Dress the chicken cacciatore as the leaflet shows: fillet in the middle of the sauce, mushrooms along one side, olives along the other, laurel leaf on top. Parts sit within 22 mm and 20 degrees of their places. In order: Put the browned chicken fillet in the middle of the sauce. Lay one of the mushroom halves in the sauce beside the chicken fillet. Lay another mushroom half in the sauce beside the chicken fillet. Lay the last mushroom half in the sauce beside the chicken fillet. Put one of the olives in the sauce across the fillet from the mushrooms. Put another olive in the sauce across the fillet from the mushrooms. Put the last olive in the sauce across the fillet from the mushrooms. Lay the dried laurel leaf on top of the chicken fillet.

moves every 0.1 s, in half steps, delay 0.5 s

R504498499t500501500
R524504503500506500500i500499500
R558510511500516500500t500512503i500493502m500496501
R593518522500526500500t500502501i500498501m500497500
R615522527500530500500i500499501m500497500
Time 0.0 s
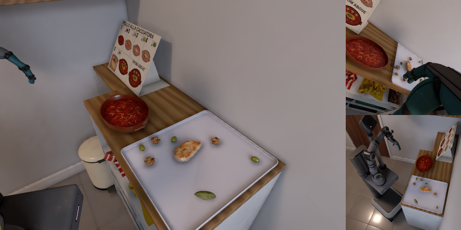C539 R393561363500600500598500520081t513490603i518589604m503589605e404526286

R626526528500530500500
R630528527500530500500
R632528526502530499500
R632530522502530499500
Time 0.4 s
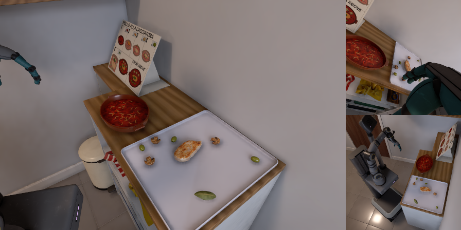C539 R403563366500600500599500510078t513496605i518585605m503587606e404526287

R631532518502530499500
R632534514500530500500
R631536510500530500500
R631538505502530499500
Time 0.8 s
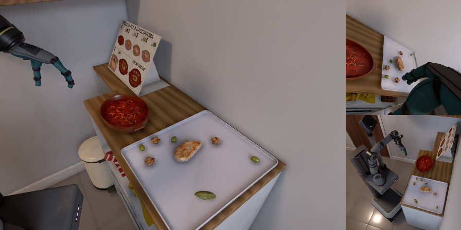C539 R422567370500600499600500494079t513493604i518584606m503586605e407526291

R630540501502530499500
R629542498502530499500
R630544495499530498500
R630544493499530498500
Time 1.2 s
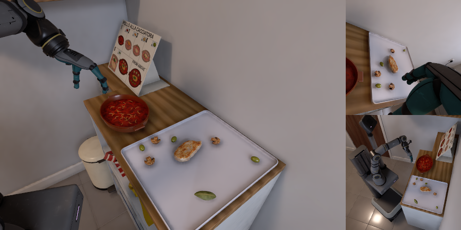C539 R448574373499600499597501474079t513493604i518584606m503586605e412528298

R629546489501530497500
R624548482502530499500
R618550470502530499500
R608552458500530500500
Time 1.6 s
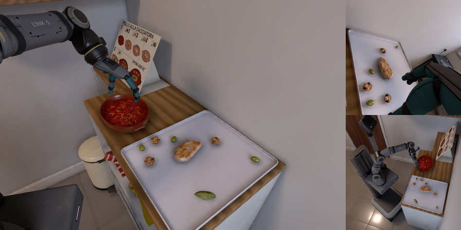C539 R468581373499600500591501459079t513493604i518584606m503586605e420531306

R593552448499530498500
R576550441501530497500
R550538451502524499500
R527520471
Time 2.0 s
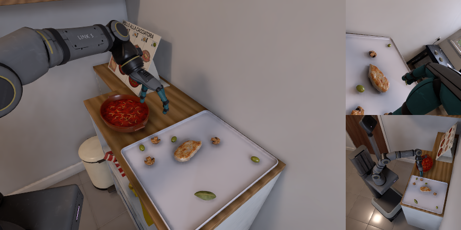C539 R492590369499600500580501441079t513493604i518584606m503586605e429538313

hold
R503500497
hold
hold
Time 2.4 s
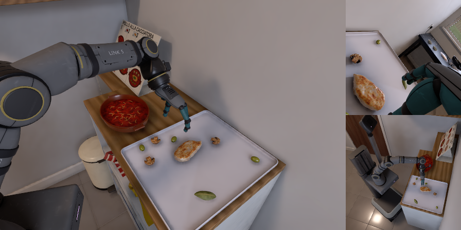C539 R504598360500600500570501428079t513493604i518584606m503586605e436542315

hold
hold
R501498497
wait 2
R511528503
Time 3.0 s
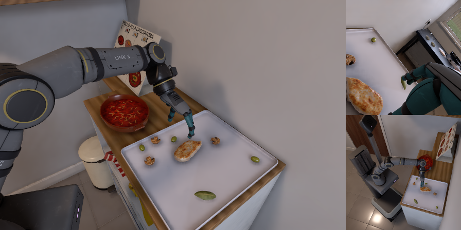C539 R504599360500600500569501428079t513493604i518584606m503586605e437543315

R521558508499496498500
R529584512
R531590513500494500500
R527584513500494500500
R521576508500494500500
R512564505
R504552501
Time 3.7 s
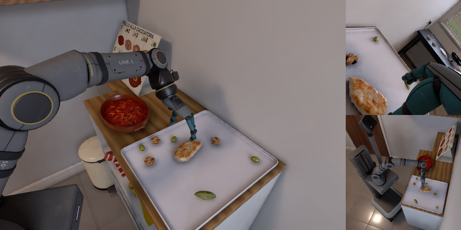C539 R508609361500600500570500429079t513493604i518584606m503586605e439546317

R502534499
hold
hold
hold
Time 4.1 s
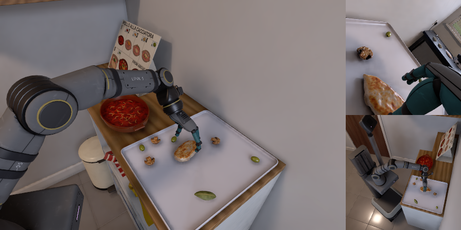C539 R511622363500600499572500431079t513493604i518584606m503586605e442552321

hold
R499502498
R499506498
R499510498
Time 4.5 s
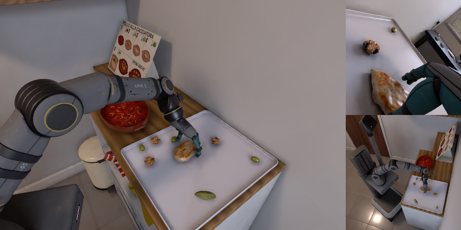C539 R511625363500600500572500431079t513493604i518584606m503586605e443553322

R501512497
R501512497
R501514497
R501512497
R501512497
R499512498
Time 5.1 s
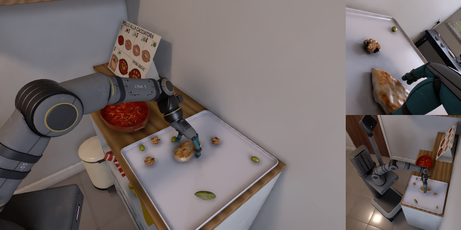C539 R511627363500600500572500431079t513493604i518584606m503586605e443554322

R501498497
R501498497
hold
Rm500499500
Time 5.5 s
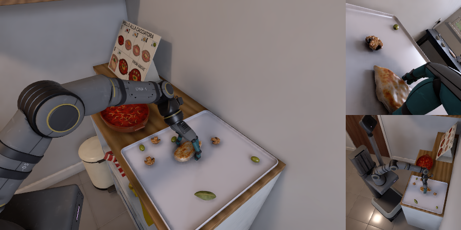C539 R511629363500600500572499431079t513493604i518584606m503586605e443555322

hold
hold
R500496500t500502500m500498500
R500494500t500508500i500496499m500493500
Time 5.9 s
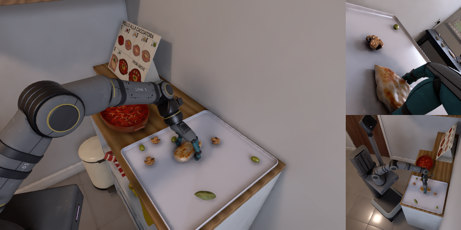C539 R511629363500600499572499431079t513493604i518584606m503586605e443555322

Rt500512500i500492499m500488500
R499496498t500511500i500492499m500488500
Rt500511500i500491500m500488500
Rt500512500i500488500m500488500
Rt500508500i500488500m500501500
Rt499500500i500496500m500499500
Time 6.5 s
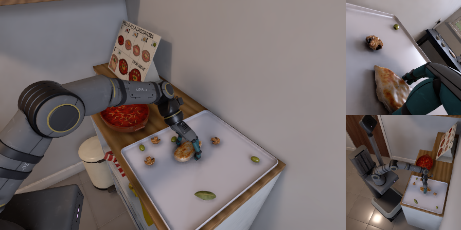C539 R511628363500600500572500431071t513498605i518582606m504582605e443554322

Rt500505500i500501500
Rt501510500i500498500m500496500
Rt501513499i500496500m500496499
Ri500494500
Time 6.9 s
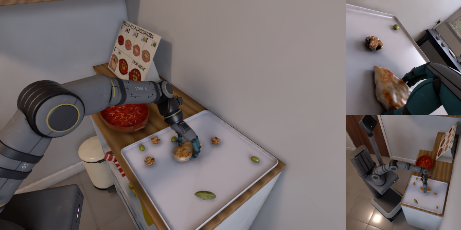C539 R511628363500600500572500431051t513507605i518570606m503571606e443554322

Rm500495499
hold
hold
R501478497
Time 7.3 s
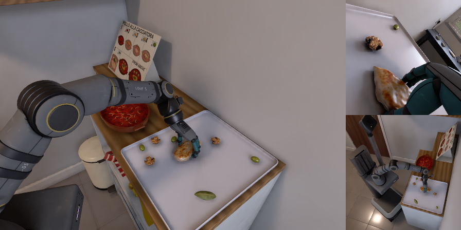C539 R511628363500600500572500431051t513508605i518571606m503572606e443554322

R499456498500496500500
R487430506502484499500
R467420514500470500500
R437424532500456500500
R412436546500448500500
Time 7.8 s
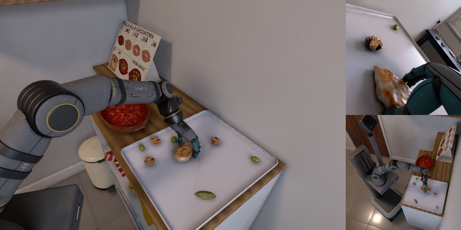C539 R511626363500600500572500431050t513509605i518571606m503571605e443554322

R394452556500444500500
R386462558500444500500
R380470560501444502500
R381474562501444502500
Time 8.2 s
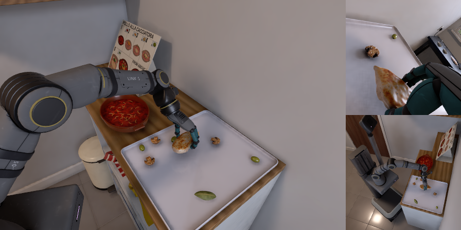C539 R506615366501600500582499442049t513509605i518571606m503571605e438546318

R381474562501444502500
R383474561500444500500
R383474561500444500500
R383474561500444500500
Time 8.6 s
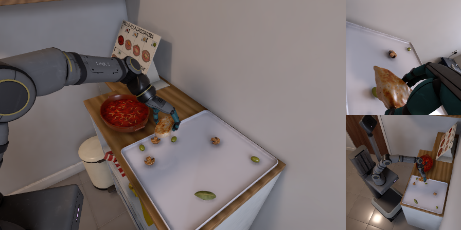C539 R487608376501600500596499473049t513509605i518571606m503571605e428537313

R385476561501444502500
R390476557501444502500
R399478552501444502500
R414480546500446500500
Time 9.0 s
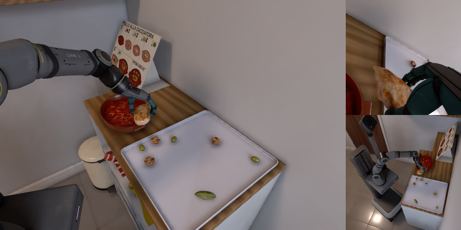C539 R464603389501600500599499511049t513509605i518571606m503571605e421534310

R442486530500462500500
hold
hold
hold
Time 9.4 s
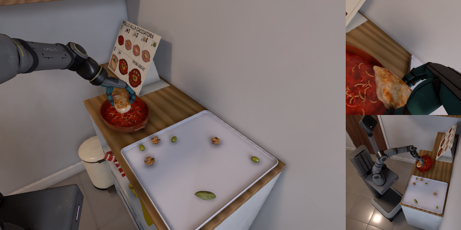C539 R447600398500600500592500540049t513509605i518571606m503571605e418533309

hold
hold
hold
hold
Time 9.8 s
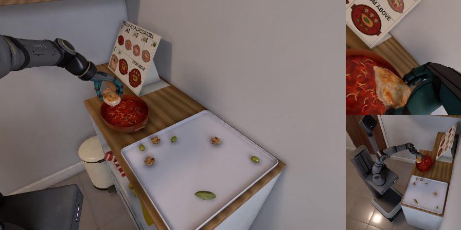C539 R440598403501600500584500555049t513509605i518571606m503571605e417533309

R504498499
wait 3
R514528517500498500500
R524558537501496502500
R532582551501494502500
R532588551
R525584540502494499500
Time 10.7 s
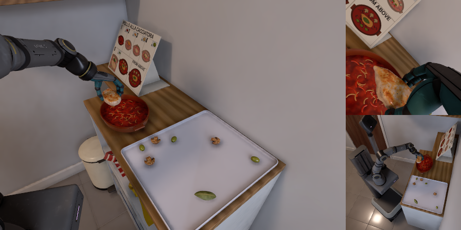C539 R440599403500600500584500554049t513509605i518571606m503571605e417533309

R517578528
R509564514
R506550505500498500500t500507500i499495500m500496500
R502530499t500502500i500498500m500499500
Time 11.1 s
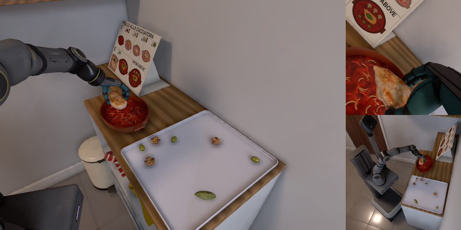C539 R445612411500600500582500557049t513509605i518571606m503571605e421539318

R502516499t500499500i500501500m500501500
Rt500499500i500502500m500502500
Rt500499500i500502500m500502500
Rt500498500i500503500m500503500
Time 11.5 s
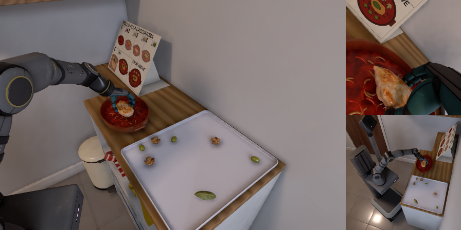C539 R447623414500600500581500558050t513509605i518571606m503572605e422544324

Rt500494500i500505500m500505500
Rt500493500m500504500
Rt500495500
R499496498t500503500i500499500m500497500
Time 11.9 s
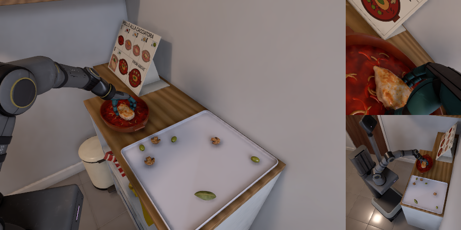C539 R447625414500600500581500558054t513507605i518573606m503574605e423545325

R499478498t500510500i500492500m500491500
R503458495500502500500t500511500i500490500m500488500
R512440477502514499500t500509500i500490500m500495500
R521436454502526499500t500503500i500497500m500495500
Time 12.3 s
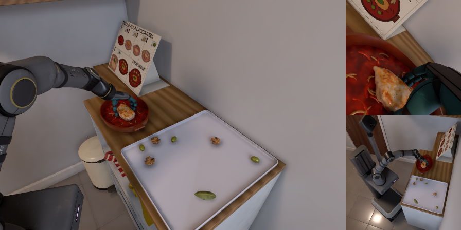C539 R447625414500600500581500558064t513501605i518577606m503578605e423545325

R535448422501538497500t500503500i500497500m500497500
R545468396501542497500i500498499
R553490381501546496500t500506499i500495499m500497499
R555502374501546496500t500500499i500499500m500499500
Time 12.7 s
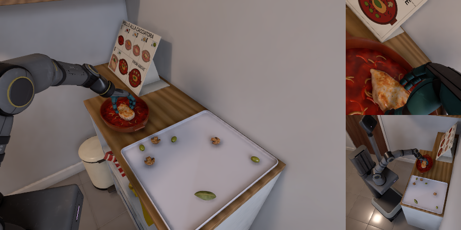C539 R448618412500600501584500555044t513511605i518567606m503568606e422543323

R557508373501546496500t499500500
R556510371499546496500t500498500m500501500
R558510371499546496500
R557510373499546496500
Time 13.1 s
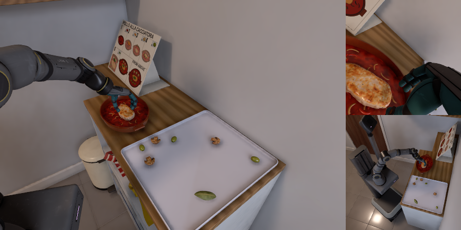C539 R455613395502600502595497532037t513515604i518564605m503565605e419535313

R556510376499546496500
R553510381499546496500
R550508390499546496500
R542506405497544497500
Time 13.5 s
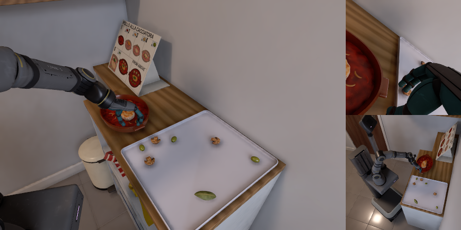C539 R463614376505600501599495509039t513514604i518565606m503565605e417530304

R527504437497530499500
R515502468497516499500
hold
hold
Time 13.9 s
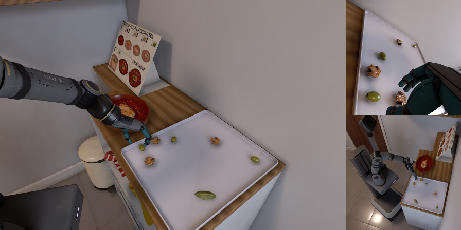C539 R472616355507600500598493482039t513513604i518565606m503565605e416528297

hold
hold
hold
R500500500
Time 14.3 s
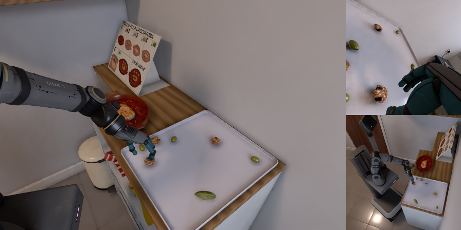C539 R475616347508600498595492469039t513513604i518565606m503565605e416528296

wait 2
R514516510500504500500
R525532519500510500500
R527546519500512500500
R518548511500512500500
R508542504
R503532501
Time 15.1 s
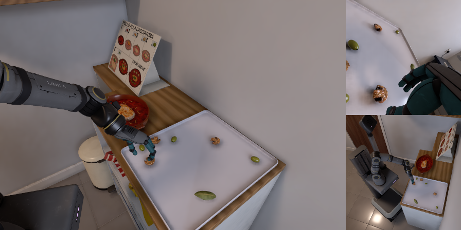C539 R475616347508600497595491469039t513513604i518565606m503565605e417528297

R502520499
hold
R501502497
Rt500503500i500497500m500497500
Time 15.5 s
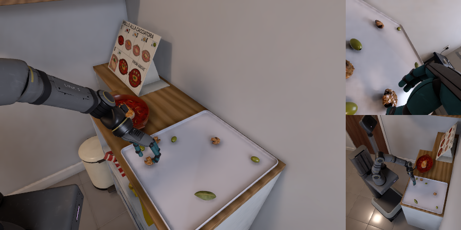C539 R479624350508600496592491463039t513513604i518565606m503565605e422531305

Rt500508500i500491500m500492500
Rt500502500i500498500m500499500
Rt500503500i500498500m500499500
Rt500502500i500496500m500497500
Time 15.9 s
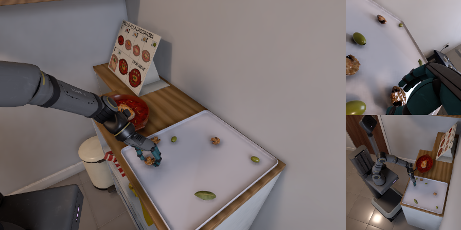C539 R479627350508600496592491462039t513513604i518565606m503565605e422532307

Rt500504500i500494500m500495500
Rt500504500i500494500m500495500
Rt500501500i500497499
Rt500502500i500497499m500501500
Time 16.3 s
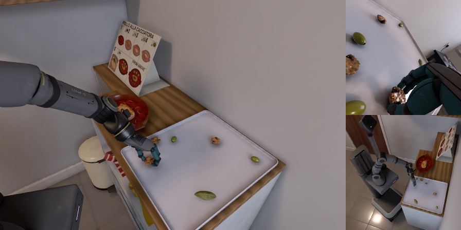C539 R479627350508600497592491462031t513517604i518561606m503562605e422532306

hold
hold
R501480497
R502458499500498500500
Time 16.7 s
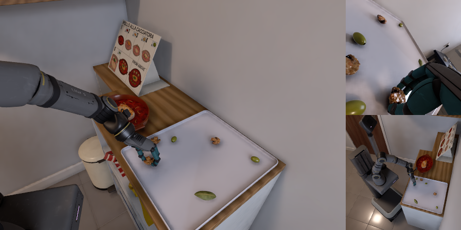C539 R479627350508600497592491462026t513518605i518557606m503557605e422532306

R505432511502482499500
R511422530501464497500
R520432563499448496500
R530450596499438496500
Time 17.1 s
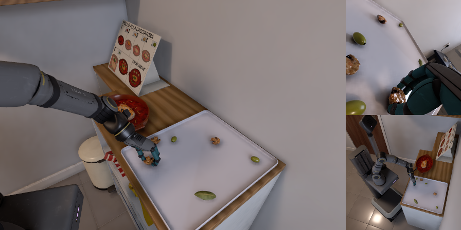C539 R479627350508600496592491462027t513518605i518557606m503558605e422532306

R532470618499434496500
R526482626501432496500
R513488630503432495500
R499488632503432495500
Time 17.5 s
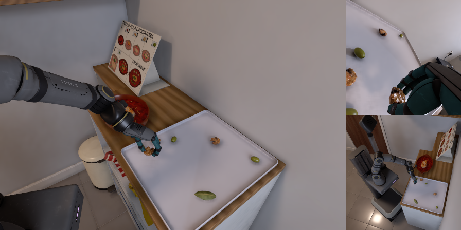C539 R481614357510599498598490483027t513518605i518557606m503559605e419529300

R484488631505432496500
R471488628505430496500
R459488626505430496500
R449488620505432496500
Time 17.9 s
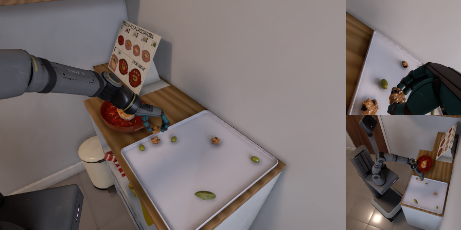C539 R485611379512599502597488523027t513518605i518557606m503559605e423532306

R434488613506432498500
R421488602506432498500
R407488583506432498500
R399490565506432498500e540524502
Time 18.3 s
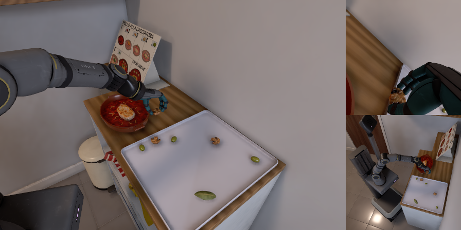C539 R481609402512599508579485559027t513518605i518557606m503559605e428537312

R397492547506430500500e549524495
R410492532506434500500e554528492
R439494519504454501500
R469496508503476501500
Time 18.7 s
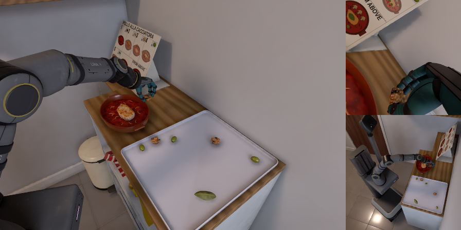C539 R469607418509599514553483583027t513518605i518557606m503559605e433542316

hold
hold
hold
R498528515
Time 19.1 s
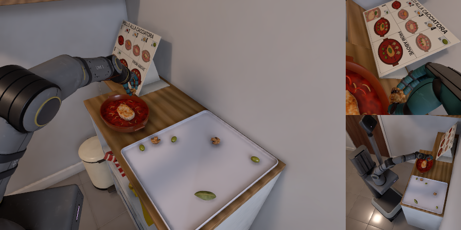C539 R453606426504598519519480596027t513518605i518557606m503559605e441546315

R497558530
R494578535
R495576525
R497564511
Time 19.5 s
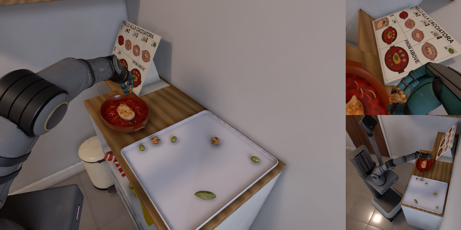C539 R452606426503598520516480597027t513518605i518557606m503559605e442546315

R501550502i500498500
R502532499t500501500i500499500
R501516497t500499500i500501500
Rt500498500i500501500m500502500
